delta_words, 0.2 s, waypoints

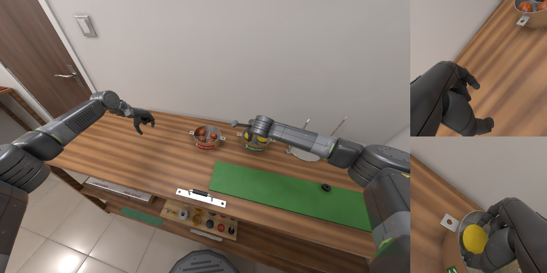R 239 487 537, 7 98 19, 25 -20 95, 30, tips 15 16 124, 15 77 125, 6 45 65, -10 42 57, -22 41 52. L -291 443 534, 0 100 0, -57 0 -82, 35, tips 15 -12 124, 15 -81 125, 6 -43 74, -10 -40 66, -21 -39 60. Base. Head -6 39. Camera 541, 0 68 73, 100 -1 0

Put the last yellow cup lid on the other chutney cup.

R right 1 down 1 away 4 tipnear 1 close 14t500507499i501494499m500499501r500499501l501499501 L right 0 open 1t500500500i500500500m500500499r500500500l499500499 B500501500 E500500
